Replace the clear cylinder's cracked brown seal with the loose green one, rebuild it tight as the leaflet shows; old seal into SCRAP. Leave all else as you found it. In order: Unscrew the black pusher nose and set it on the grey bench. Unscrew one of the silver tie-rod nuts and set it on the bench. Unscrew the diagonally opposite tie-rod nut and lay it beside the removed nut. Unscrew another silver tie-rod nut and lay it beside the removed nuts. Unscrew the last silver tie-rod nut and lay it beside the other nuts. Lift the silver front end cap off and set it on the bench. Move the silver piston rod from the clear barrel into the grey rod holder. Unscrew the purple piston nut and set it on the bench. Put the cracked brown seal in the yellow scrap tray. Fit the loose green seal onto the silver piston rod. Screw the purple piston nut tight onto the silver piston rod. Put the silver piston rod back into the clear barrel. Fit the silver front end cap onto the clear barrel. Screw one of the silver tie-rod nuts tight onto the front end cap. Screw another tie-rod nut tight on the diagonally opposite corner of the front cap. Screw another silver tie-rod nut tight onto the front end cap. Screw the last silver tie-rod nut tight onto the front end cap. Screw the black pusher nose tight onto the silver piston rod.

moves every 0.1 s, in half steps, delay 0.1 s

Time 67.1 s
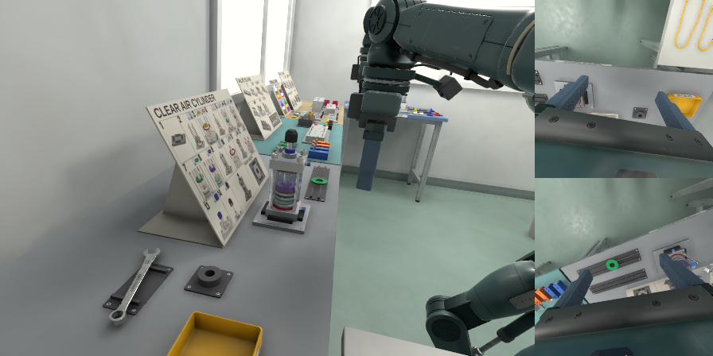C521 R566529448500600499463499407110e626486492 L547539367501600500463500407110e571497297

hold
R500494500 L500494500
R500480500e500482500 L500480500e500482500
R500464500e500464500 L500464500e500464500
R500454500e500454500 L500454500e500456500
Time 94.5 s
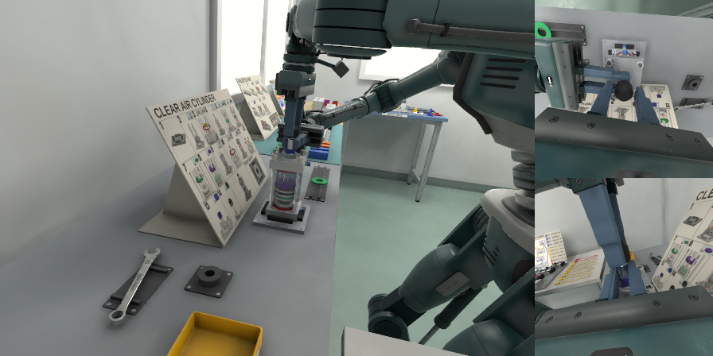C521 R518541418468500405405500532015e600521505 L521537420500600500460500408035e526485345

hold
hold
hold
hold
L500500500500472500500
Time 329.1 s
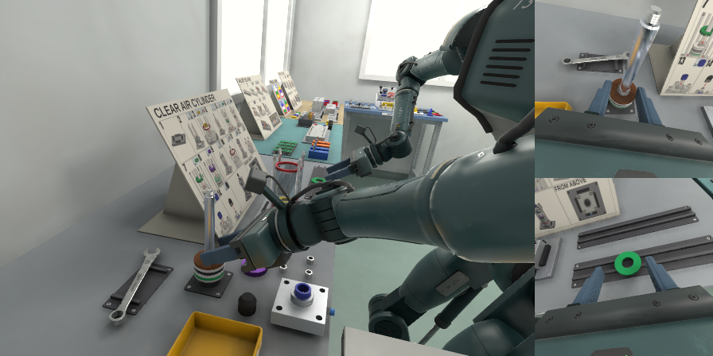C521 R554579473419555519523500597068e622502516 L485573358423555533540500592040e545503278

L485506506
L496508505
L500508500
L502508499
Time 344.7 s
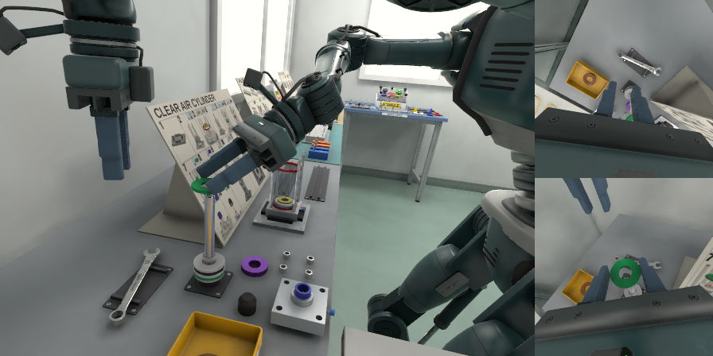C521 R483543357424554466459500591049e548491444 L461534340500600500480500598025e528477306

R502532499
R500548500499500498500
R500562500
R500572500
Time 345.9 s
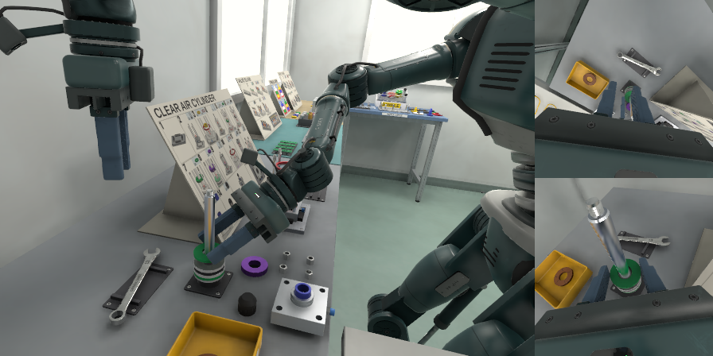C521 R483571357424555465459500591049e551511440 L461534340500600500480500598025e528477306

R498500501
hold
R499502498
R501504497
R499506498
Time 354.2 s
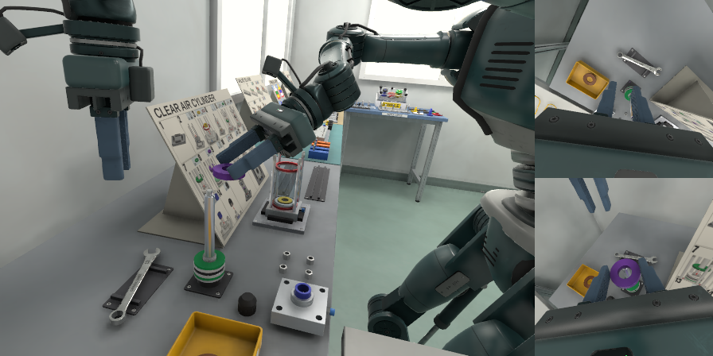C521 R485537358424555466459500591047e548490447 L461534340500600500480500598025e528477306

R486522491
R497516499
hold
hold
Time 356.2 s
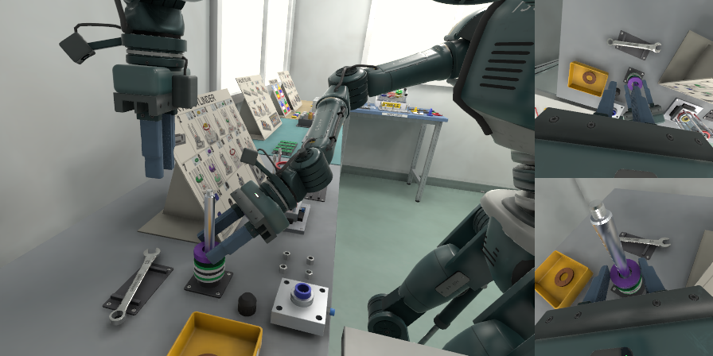C521 R483571357424554465458500591047e552512440 L475536351499600500520501598025e531476299

L561518546499554498500e503498494
L548524538501550497500e501506497
L527524520501536497500e501508497
L508522507500520500500
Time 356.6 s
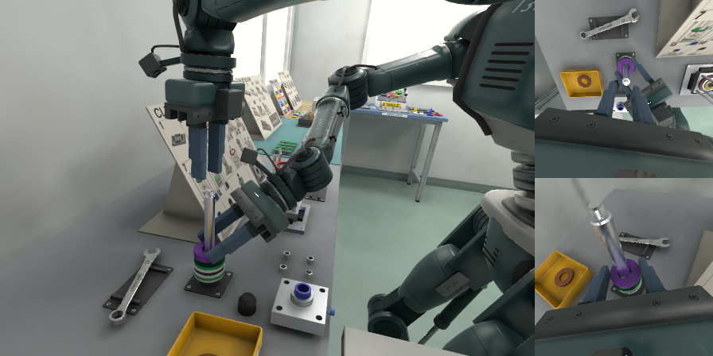C521 R483571357424554465458500591047e552512440 L486541358500600500554501584025e531477299

L501514502500508500500
hold
hold
hold
R500502500 L499518498500510500500
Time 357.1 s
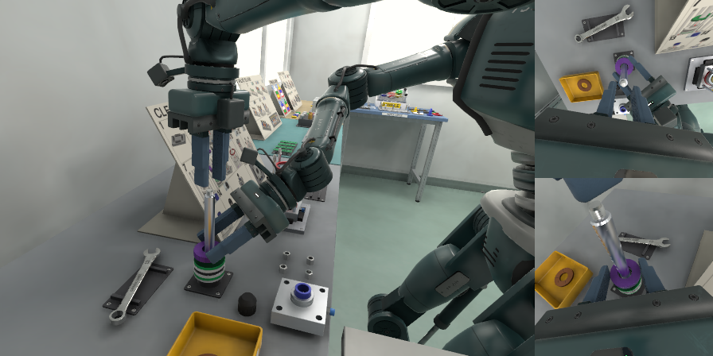C521 R483571357424554465458500591047e552512440 L486543359500600500557501582025e531478299

R500504500 L497534499500518500500
R499506498 L497538499500518500500
R500506500 L498530501500516500500
L498516501
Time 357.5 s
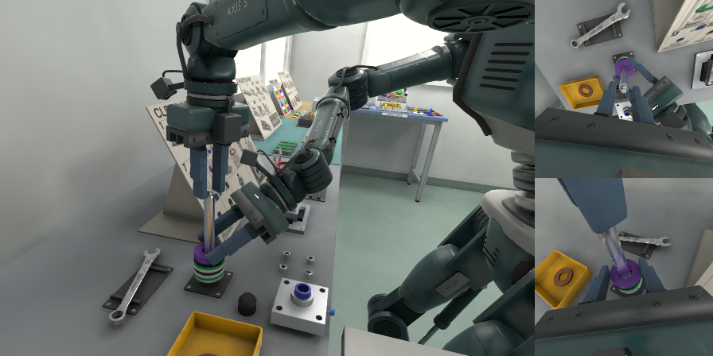C521 R483572357424554465458500591047e552513440 L485549359500600500566501575025e530482299

hold
hold
L499500498500500500475
hold
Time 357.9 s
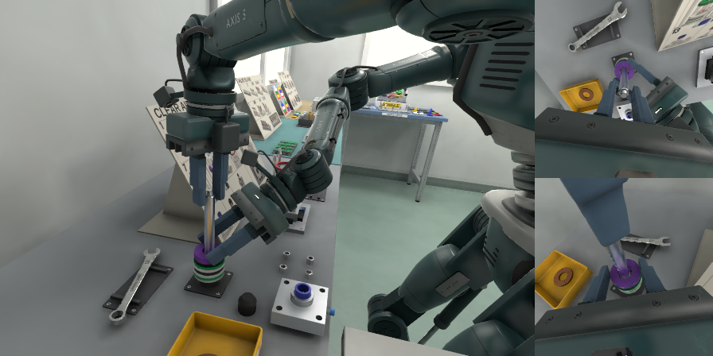C521 R483572357424554465458500591047e552513440 L485551359500600500568501573023e530482299

hold
hold
hold
hold
L500500500500454500500
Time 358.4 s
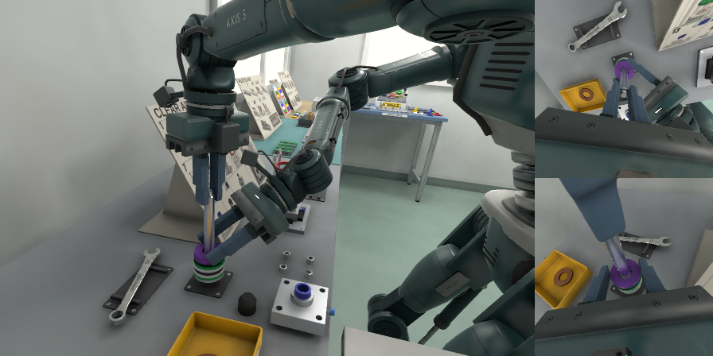C521 R483572357424554465458500591047e552513440 L485551359500600500568500573015e530482299

L500500500500408500500e502494499
L498500501501392502500
L498500501501392502500e499494503
L500500500501392502500
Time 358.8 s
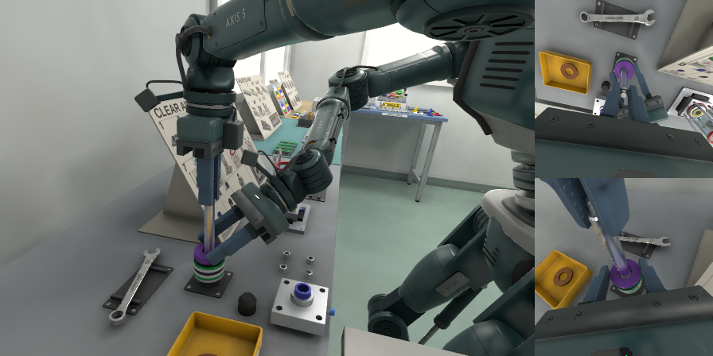C521 R483572357424554465458500591047e552513440 L485551359500600500499500600015e530481300

R499504498 L500500500501390502500e502492499
L498500501503390501500
L498500501503390501500
L498500501501392502500e499494503
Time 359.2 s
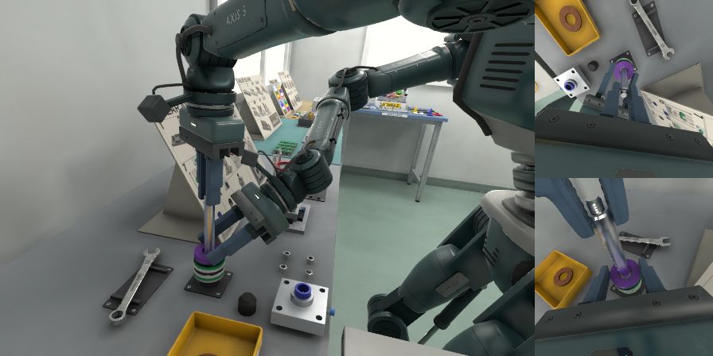C521 R483572357424554465458500591047e552513440 L485551359500600500419500559015e530481300

L498500501501390502500
L498500501501390502500e499494503
L498500501503390501500
L498500501501390502500e501490502
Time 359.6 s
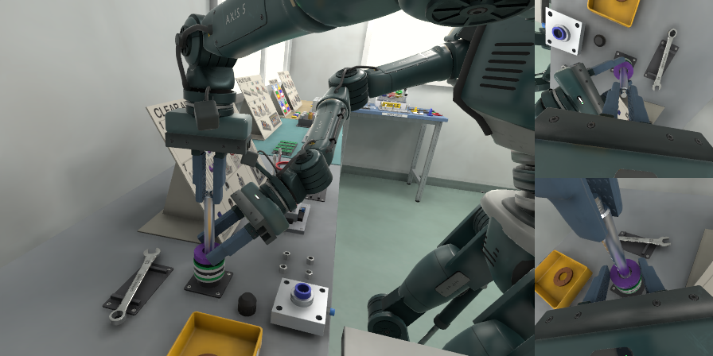C521 R483572357424554465458500591047e552513440 L485551359500600500401500490015e530479300

L498500501501390502500
L498500501501390502500
L497500499501390502500e502492499
L497500499501392502500
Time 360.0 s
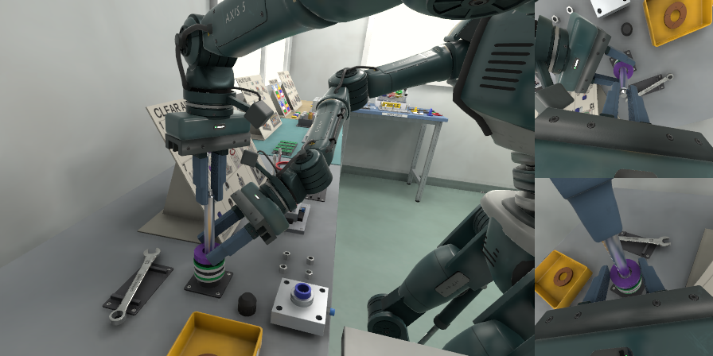C521 R483572357424554465458500591047e552513440 L485550359501600500450500414015e530478301

L498500501501392502500e501490502
L498500501501390502500
L498500501501390502500
R499504498 L497500499501390502500e501490502
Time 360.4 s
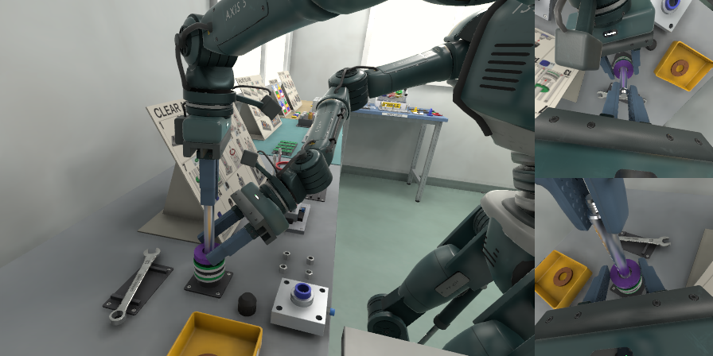C521 R483572357424554465458500591047e552513440 L485550359501600500520500402015e530476301

L498500501501390502500
L498500501501392502500
L497500499501392502500e501490502
L498500501501390502500
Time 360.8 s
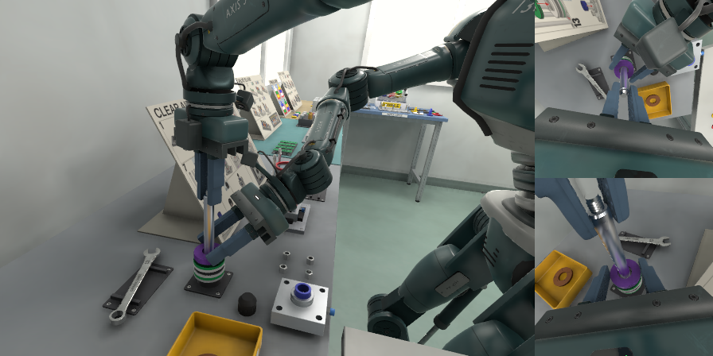C521 R483572357424554465458500591047e552513440 L485550359501600500590499457015e530474302

L498500501501390502500e499486507
L500500500501390502500
L500500500501398502500
L499500498501436502500
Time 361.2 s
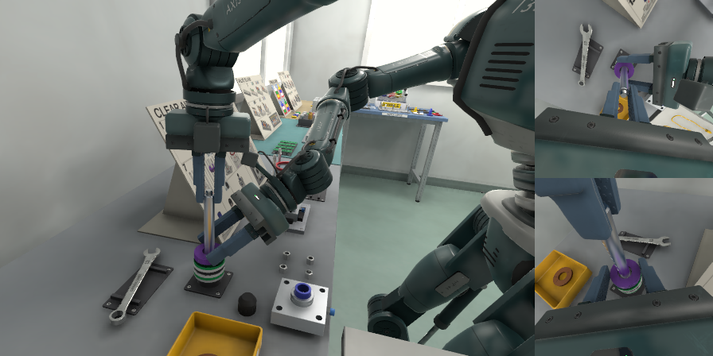C521 R483572357423554465458500591047e552513440 L485551359500600500595500532015e530472303

hold
hold
hold
L498500501500500500510
hold
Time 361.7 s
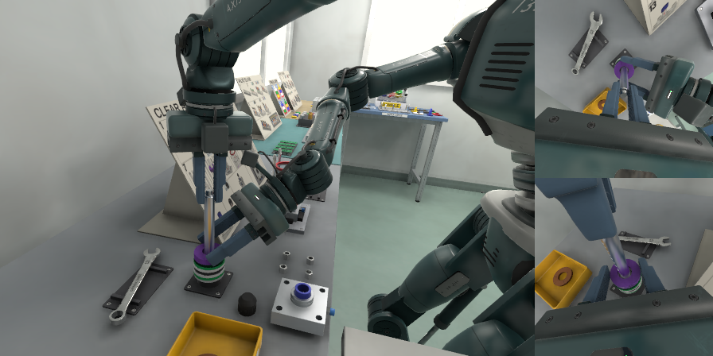C521 R483572357423554465458500591047e552513440 L485550359500600500593500536015e530472303

hold
hold
L499500498500526500500
L499502498500574500500e501502497
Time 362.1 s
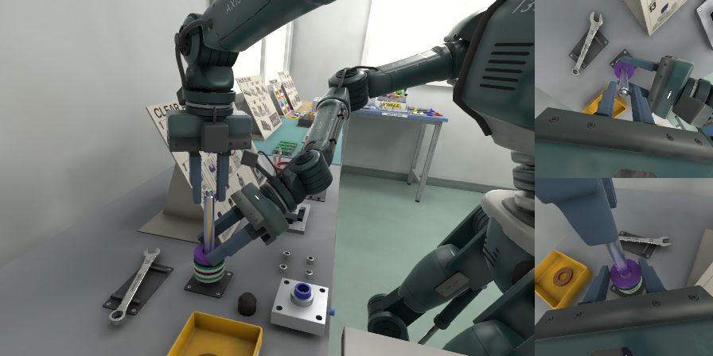C521 R483572357423554465458500591047e552513440 L485550359500600500594500533025e530473302

L500502500500606500500
L500500500498616501500
L500502500497618499500e499508498
L500502500499616498500
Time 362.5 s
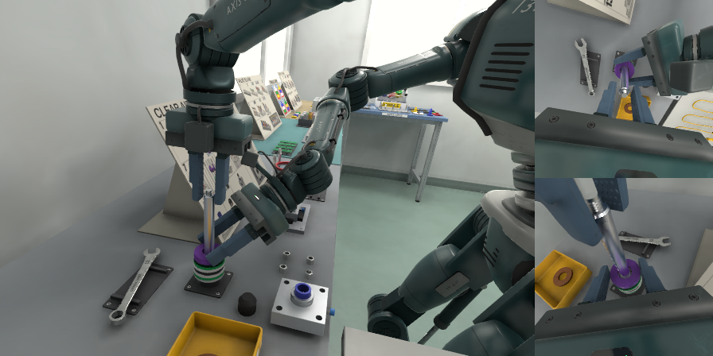C521 R483572357423554465458500591047e552513440 L485550359499600500590500456025e530474302

L500500500499616498500
L499500498499618498500e501506497
L498502501499618498500
L498502501500616500500
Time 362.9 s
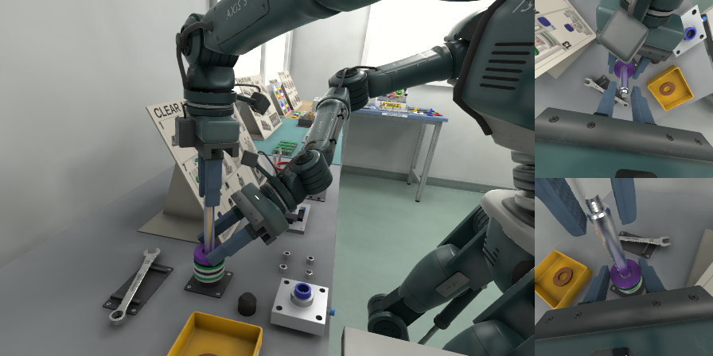C521 R483572357423554465458500591047e552513440 L485550359500600500511500401025e530476301

L499502498499616498500e501504497
L499500498497616499500
L498500501498616501500
L500502500499618498500e501506497
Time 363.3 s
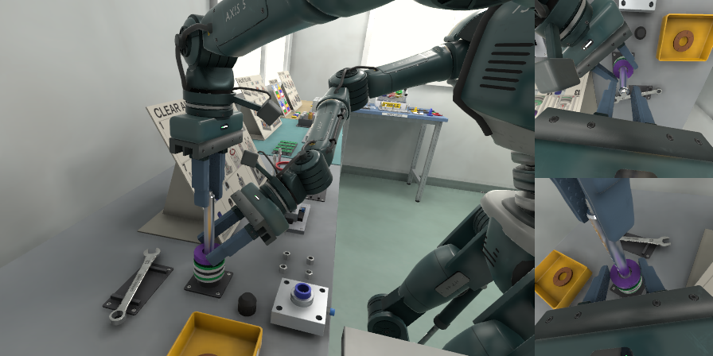C521 R483572357423554465458500591047e552513440 L485551359500600500438499421025e530478300

L500502500499618498500
L500500500499616498500
L500500500499616498500e501506497
L498500501500616500500
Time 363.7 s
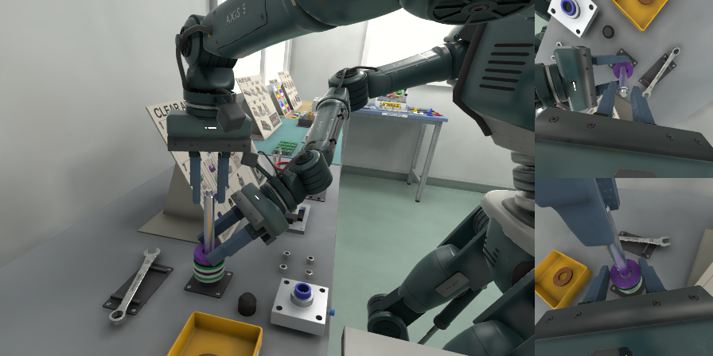C521 R483572357423554465458500591047e552513440 L485551359500600500400500510025e530480300

L500502500500618500500e498502501
L499502498497618499500
L498500501497616499500
L500502500499616498500e500504500
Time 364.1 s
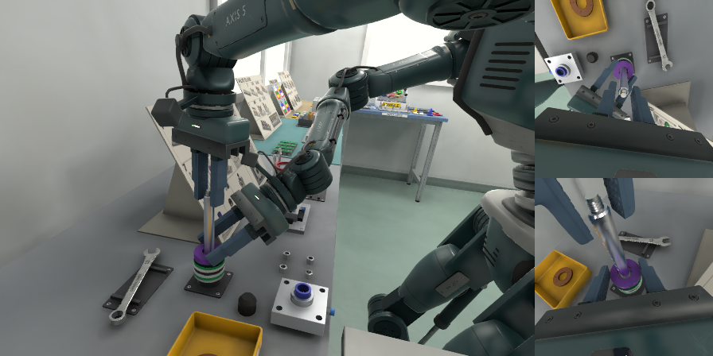C521 R483572357423554465458500591047e552513439 L485551359500600500437500577025e530481300

L499500498500618500500
L499500498500618500500
L500502500499616498500e500500500
L500502500499616498500
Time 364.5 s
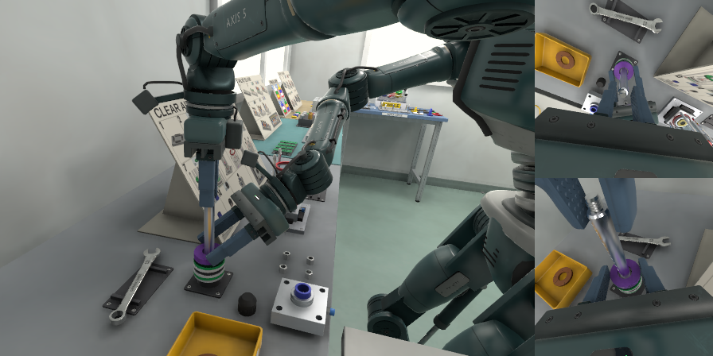C521 R483572357423554465458500591047e552513440 L485551359500600500521500598025e530481299

L498500501500590500475
L499502498500542500500
L499500498500510500500
L500500500
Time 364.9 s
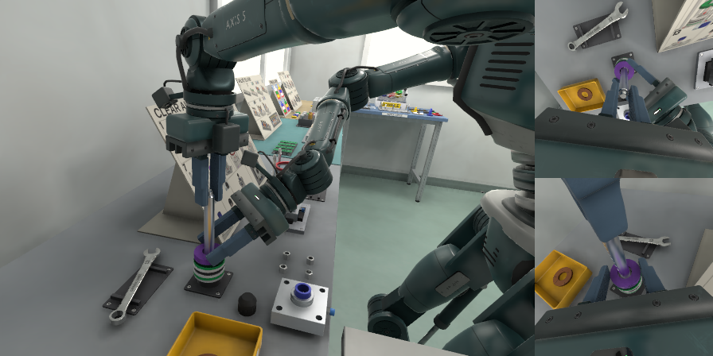C521 R483572357423554465458500591047e552513439 L485551359500600500567500574015e530482299

hold
hold
L500500500500472500500
R500504500501502497500 L500500500500426500500e499496503
L500500500500394500500
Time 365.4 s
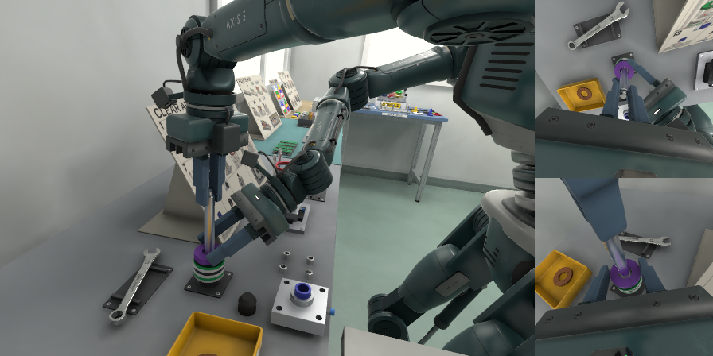C521 R483572357423554465458500591047e552513439 L485551359500600500554500584015e530482299

L500500500501384502500e499492503
L500500500501384502500
L498500501501384502500
L498500501501382502500e499494503
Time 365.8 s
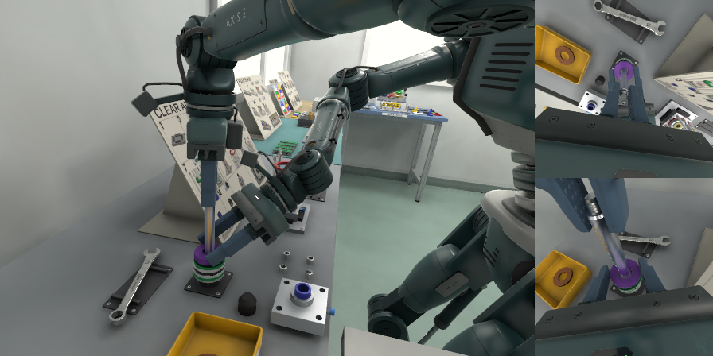C521 R483572357424555466459500591047e552513439 L485551359500600500470500595015e530481300

L498500501503382501500
L498500501503382501500e502492499
R499504498 L498500501501384502500
L498500501501382502500e499494503
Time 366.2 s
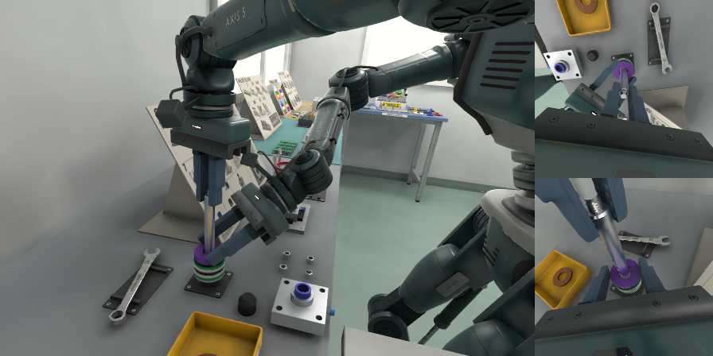C521 R483572357424555466459500591047e552513439 L485551359500600499403500526015e530480300

L498500501501382502500
L498500501502382504500e499492503
L496500502502382504500
L496500502501382502500e501492502
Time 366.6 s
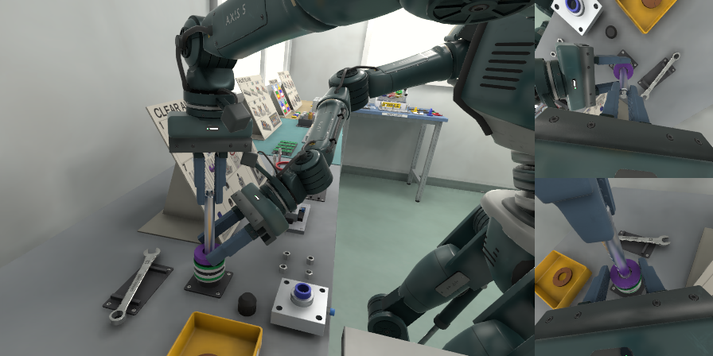C521 R483572357423555466459500591047e552513439 L486551359500600500413500450015e530478300

L496500502501382502500
L496500502502384504500e501488502
L497500499502384504500
L497500499501382502500
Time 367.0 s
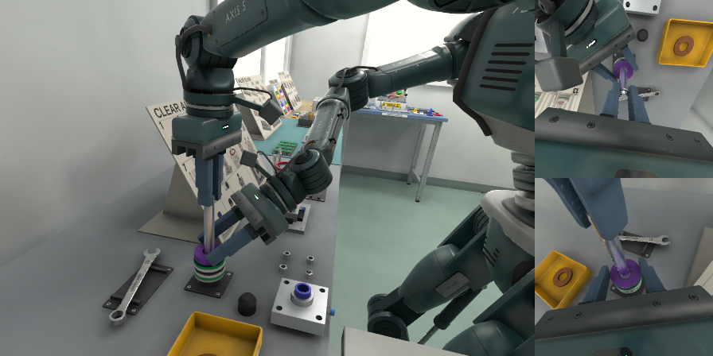C521 R483572357424555466459500591047e552513439 L485551359500600500496500400015e530476301

L497500499501382502500e501490502
L497500499501382502500
L498500501501382502500
L497500499501382502500e501492502
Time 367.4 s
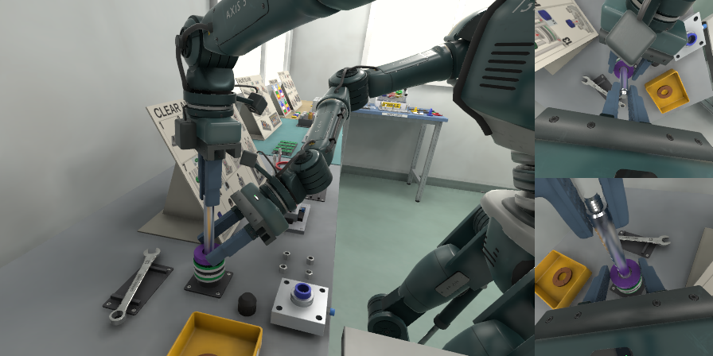C521 R483572357424555466459500591047e552513439 L485551359500600500567499426015e530475302

L497500499501384502500
L497500499501382502500e502486504
L498500501502382504500
L498500501501410502500
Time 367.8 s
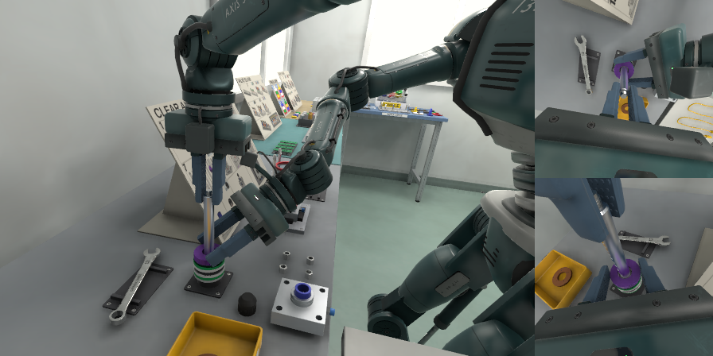C521 R483572357424555466459500591047e552513439 L485551359501600500600499506015e530473303

L499500498501456502500
L500500500
hold
hold
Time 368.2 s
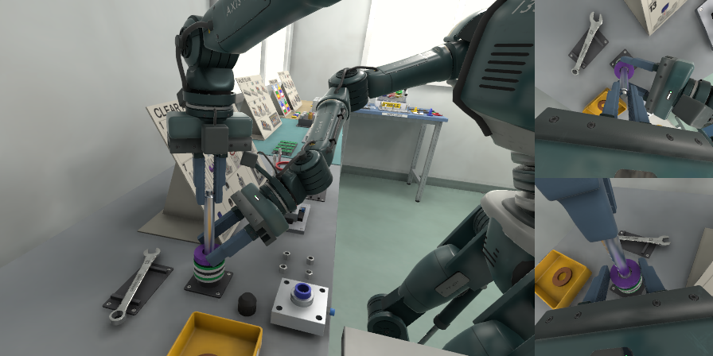C521 R483572357424555466459500591047e552513439 L485551359500600500593500536015e530473302

L497500499500500500510
hold
L500500500
hold
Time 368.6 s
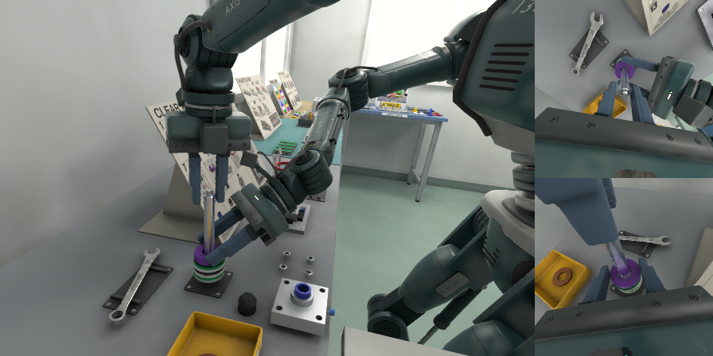C521 R483572357424555466459500591047e552513439 L485551359500600500593500536025e530473303

L500500500498526501500
L500502500498574501500e500500500
L500502500499606498500
L500500500499616498500
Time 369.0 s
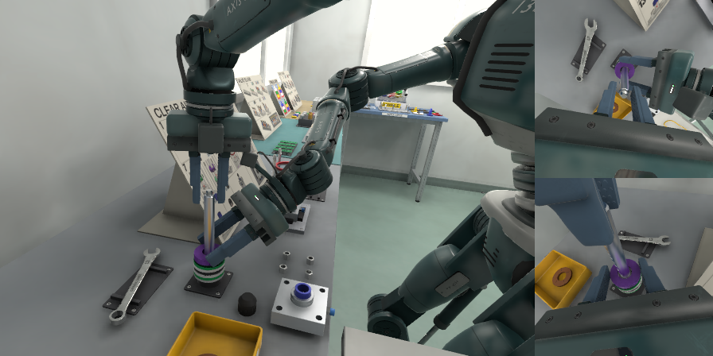C521 R483572357424555466459500591047e552513439 L485551359500600500600500500025e530473302

L499502498500616500500e500506496
L500502500499618498500
L500500500499618498500
L499502498499616498500
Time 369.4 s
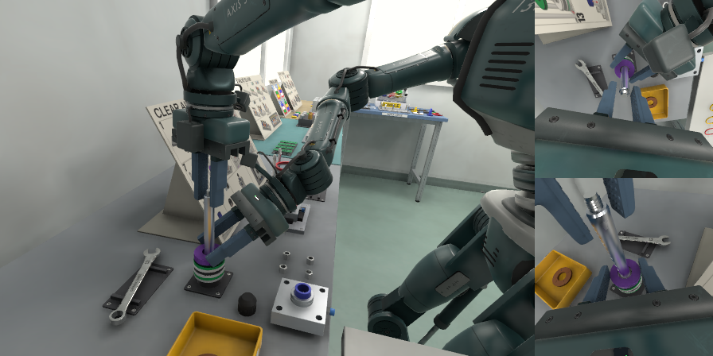C521 R483572357424555466459500591047e552513439 L485551359500600500562500422025e530476301

L499502498499616498500e501506497
L500500500499618498500
L498498501500618500500
L499502498498616501500e499506498
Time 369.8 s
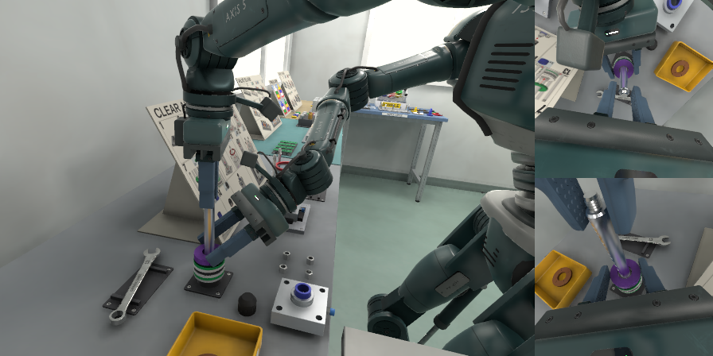C521 R483572357424555466459500591047e552513439 L485551359500600500478500402025e530478300

L500502500497616499500
L501500502499618498500e498506501
L500502500499616498500
L499502498499616498500e500502500
